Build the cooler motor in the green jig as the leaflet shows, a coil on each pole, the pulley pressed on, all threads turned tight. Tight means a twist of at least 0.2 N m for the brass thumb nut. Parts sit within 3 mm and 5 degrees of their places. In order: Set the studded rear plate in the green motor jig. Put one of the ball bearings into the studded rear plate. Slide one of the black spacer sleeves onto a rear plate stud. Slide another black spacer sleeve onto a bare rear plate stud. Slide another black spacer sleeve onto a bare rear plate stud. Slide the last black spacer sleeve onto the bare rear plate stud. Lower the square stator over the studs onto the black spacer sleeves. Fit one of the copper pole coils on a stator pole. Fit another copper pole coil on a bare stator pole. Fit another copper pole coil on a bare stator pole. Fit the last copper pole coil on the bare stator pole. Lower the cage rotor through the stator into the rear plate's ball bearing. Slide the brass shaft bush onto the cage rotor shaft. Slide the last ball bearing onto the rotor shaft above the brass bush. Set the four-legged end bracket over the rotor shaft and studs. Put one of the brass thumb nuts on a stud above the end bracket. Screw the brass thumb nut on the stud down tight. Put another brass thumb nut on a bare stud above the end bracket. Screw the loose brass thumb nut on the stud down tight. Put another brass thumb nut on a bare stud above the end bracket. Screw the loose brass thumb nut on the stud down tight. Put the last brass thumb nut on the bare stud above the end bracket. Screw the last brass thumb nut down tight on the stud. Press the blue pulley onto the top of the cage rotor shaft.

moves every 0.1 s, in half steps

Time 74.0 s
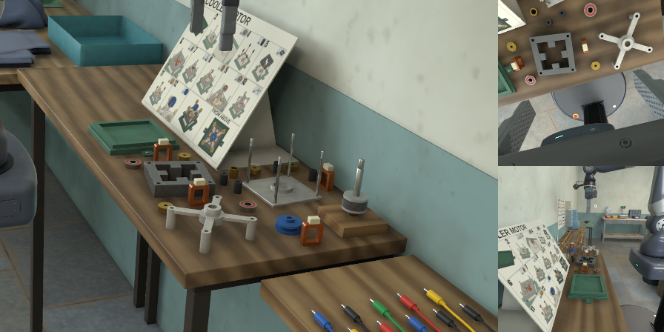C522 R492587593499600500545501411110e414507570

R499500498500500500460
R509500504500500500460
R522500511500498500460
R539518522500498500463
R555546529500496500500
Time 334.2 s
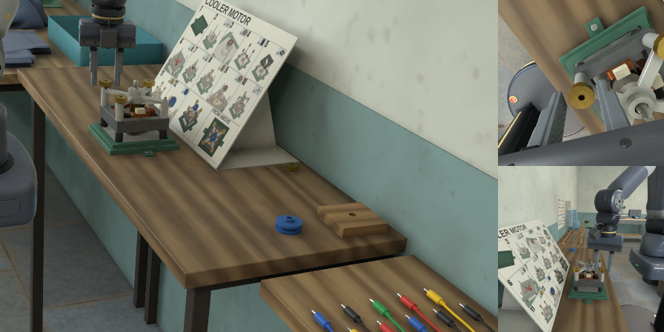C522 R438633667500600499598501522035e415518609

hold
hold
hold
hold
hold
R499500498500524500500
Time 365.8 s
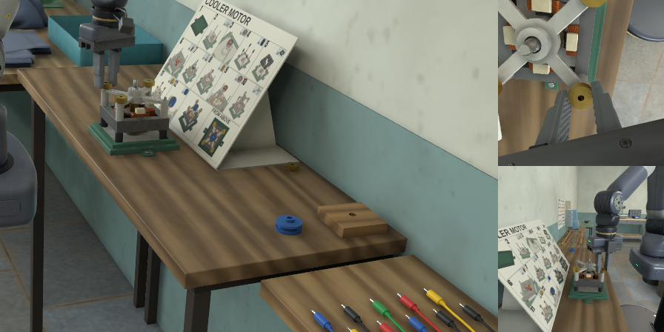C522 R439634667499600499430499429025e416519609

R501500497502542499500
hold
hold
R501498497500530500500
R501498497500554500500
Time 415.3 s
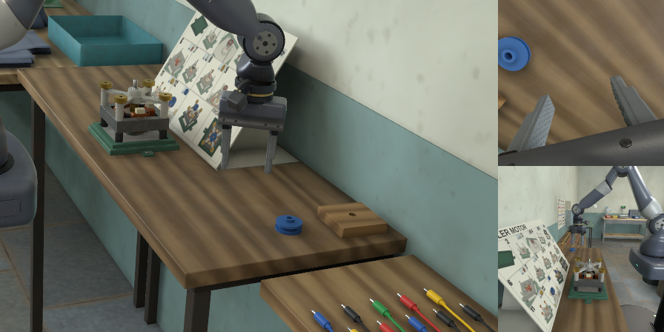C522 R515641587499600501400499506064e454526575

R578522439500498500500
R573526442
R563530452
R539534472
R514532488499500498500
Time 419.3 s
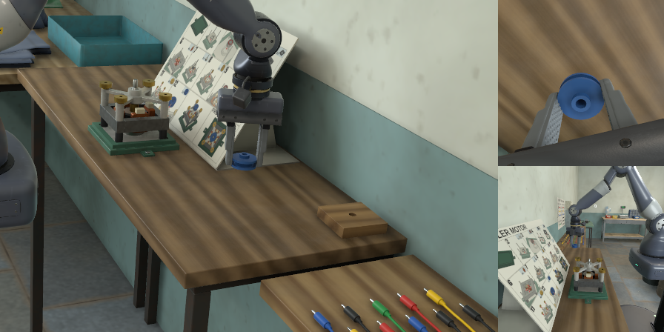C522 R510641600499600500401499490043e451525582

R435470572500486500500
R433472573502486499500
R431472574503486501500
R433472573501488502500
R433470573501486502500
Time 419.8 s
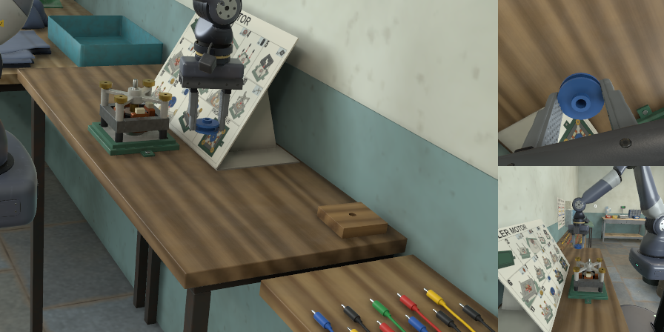C522 R492634620500600500403500477043e438518589

R433470573500486500500
R433472573500486500500
R435472572501486502500
R436472574501488502500
R434472575501488502500
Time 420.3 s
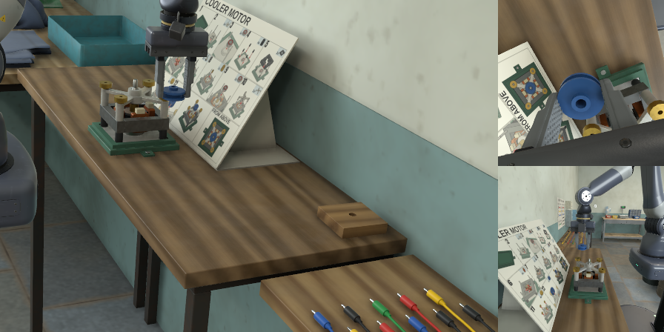C522 R474626641499600499406499465043e427515594

R431474574501488502500
R435476572502488499500
R436482571502490499500
R443492563501492502500
R462510539501494502500
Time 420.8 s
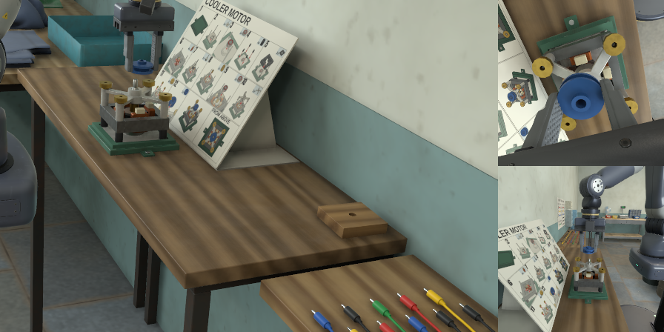C522 R456621660500600499411499455043e420515601

R485524515
R498518501
hold
hold
hold
hold
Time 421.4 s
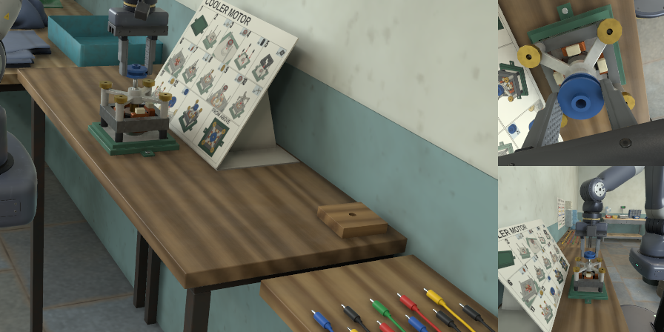C522 R454625662499600500411499454043e420517603

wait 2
R501500497
hold
R500498496
hold
R501498497
R502504499
R499510498
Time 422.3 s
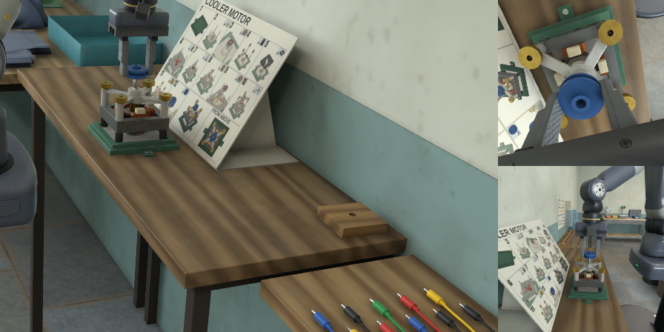C522 R455625662499600500411499454043e420517603

R499514498
R499516498
R501516497
R501514497
R499508498
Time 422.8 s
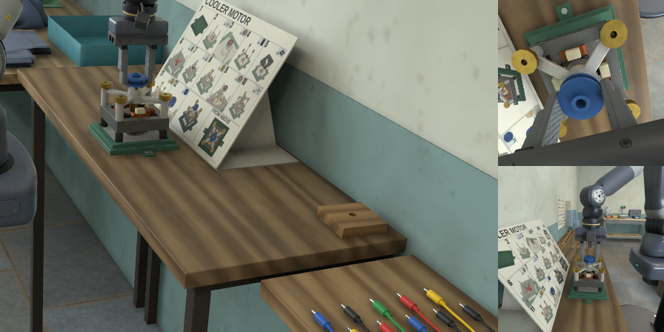C522 R454629662499600500411499454043e422518605

R499504498
hold
hold
hold
R501502497
R501508497
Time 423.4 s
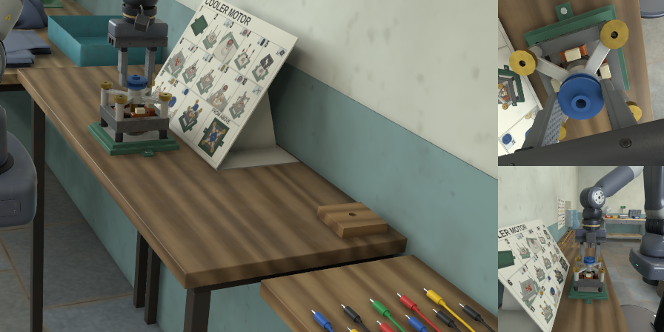C522 R454630662499600500411499454043e422518606

R499512498
R499516498
R499520498
R501524497
hold
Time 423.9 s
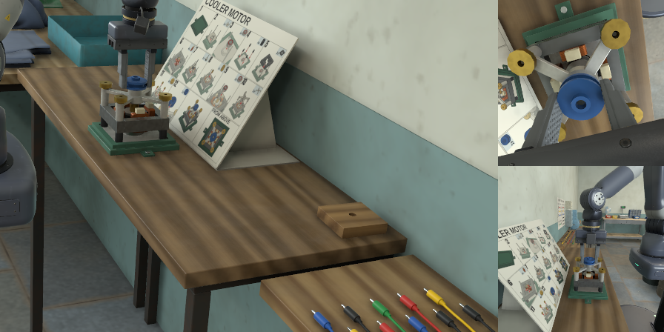C522 R454631662499600500411500454042e422519606

R500520496
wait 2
R500514496
R500506496
R500500496
R500496496
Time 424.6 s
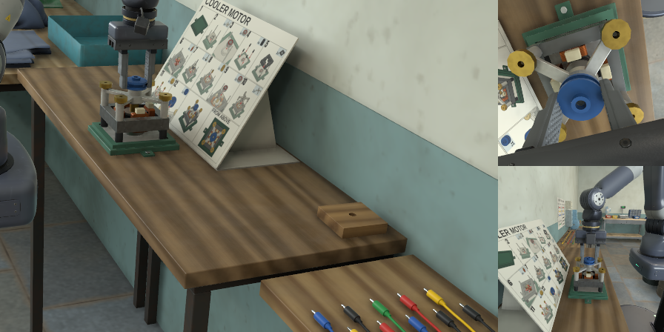C522 R454631662499600500411500454042e422519606

R500494496
R499494498
hold
hold
R501494497500500500518
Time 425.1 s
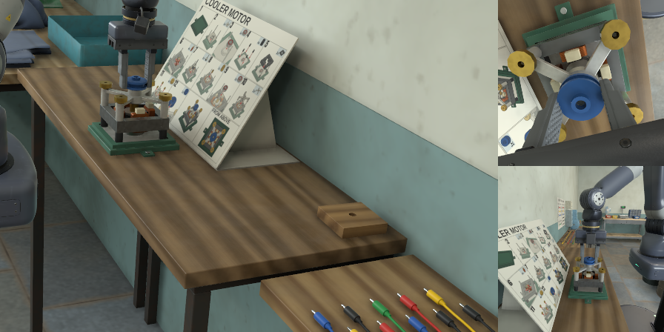C522 R454631662499600500411499454042e422519606

hold
hold
R499500498
hold
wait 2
R499480498
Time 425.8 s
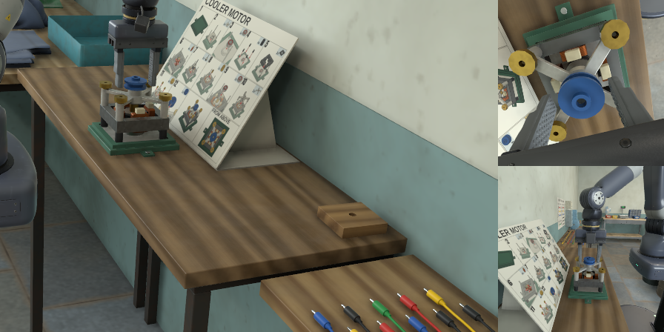C522 R454630662499600500411499454060e422519606

R501460502
R506448519
R514450542500502500480
R521480564
R525518571500502500500
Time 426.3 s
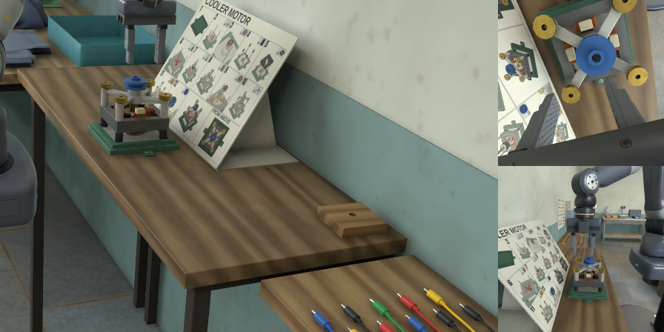C522 R458621673499600500411499455047e422519608

R519548551
R508556523
R502548504
R499536498
R498520496
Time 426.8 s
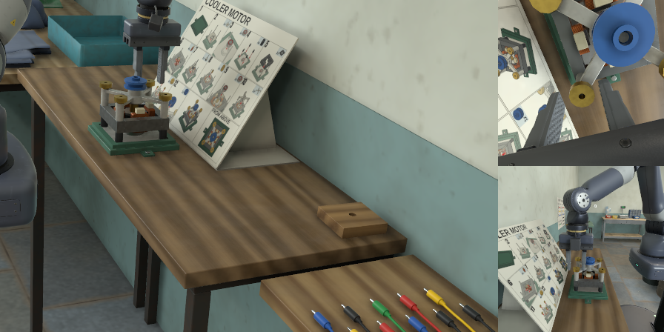C522 R460634678499600499410499456040e427527617

hold
hold
R501498497500502500500
hold
hold
R499498498500500500460
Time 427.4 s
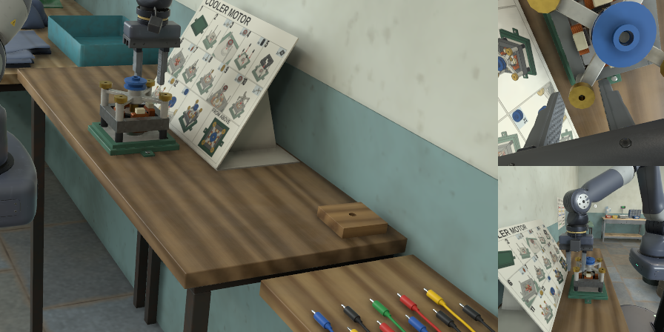C522 R460634678499600499410499456040e427527617

hold
hold
hold
hold
hold
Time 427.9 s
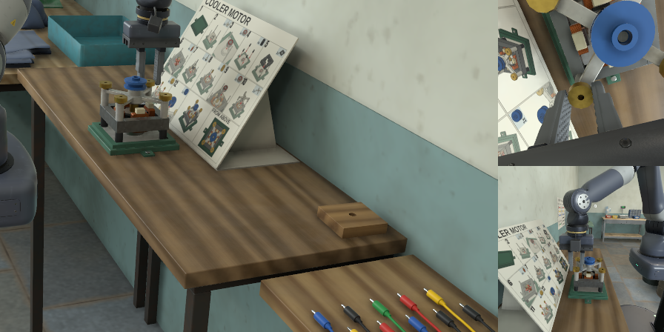C522 R459634679499600499410499456026e427528618

hold
hold
R501498497502504499500
R501498497502522499500
R501500497500544500500
R501500497500554500500
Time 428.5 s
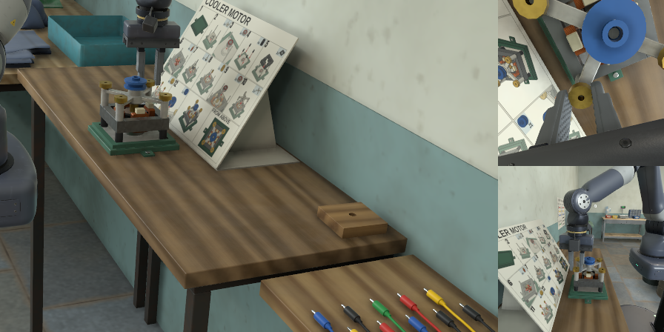C522 R460634678499600500404499471025e427527617

R501500497500554500500
R501498497500536500500
hold
hold
R499498498502502499513
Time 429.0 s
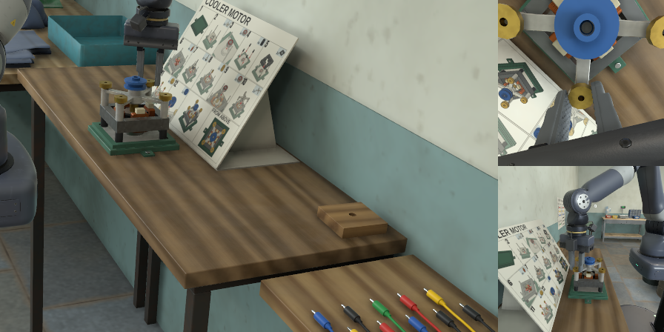C522 R460634678499600499400499496025e427528617

hold
hold
R501500497
hold
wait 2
R499482498
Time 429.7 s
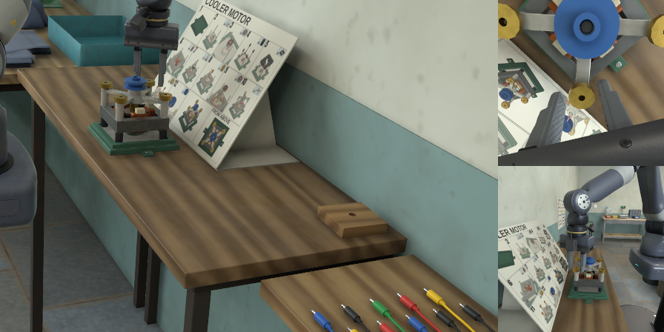C522 R460634678499600500400499497038e427527617

R498462496
R494440494
R486430492
R470426482
R453430473
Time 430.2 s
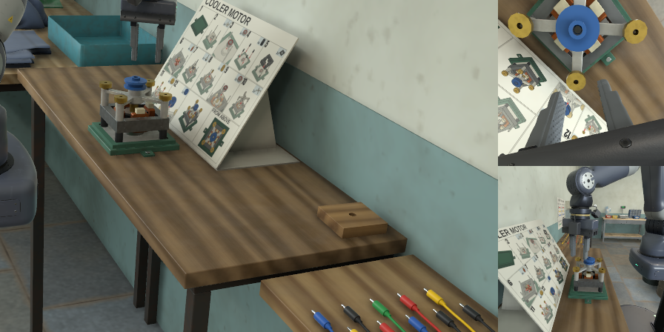C522 R456619677500600500400500497038e422521610

R442432468
R438440466
R441446466
R447452470
R460464476
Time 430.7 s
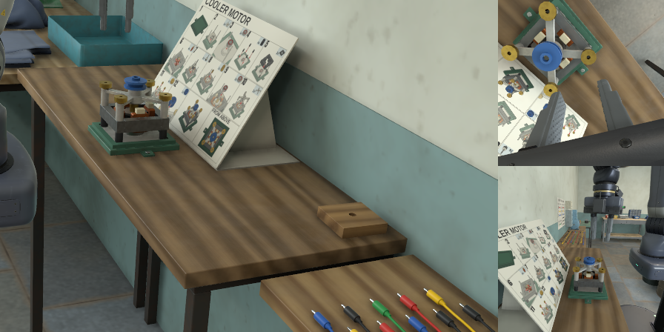C522 R441604669500600500400500496038e411512597

R475476484
R489488492
hold
R499500498
hold
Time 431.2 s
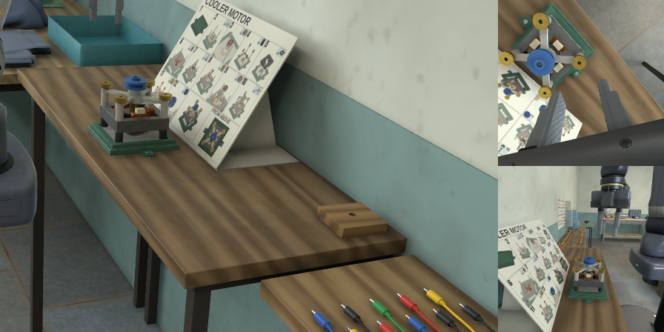C522 R437601667500600500400500496038e409511594

hold
hold
hold
R501498497
hold
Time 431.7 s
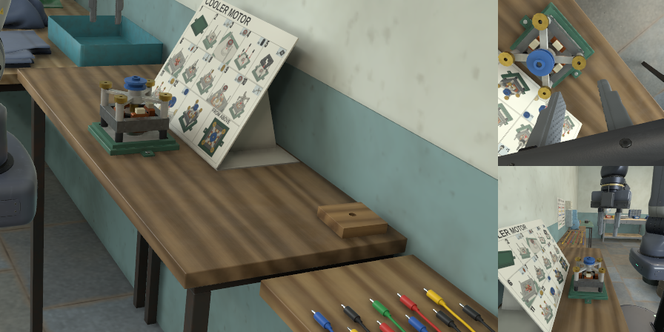C522 R437601667500600500400499496038e409511594

done
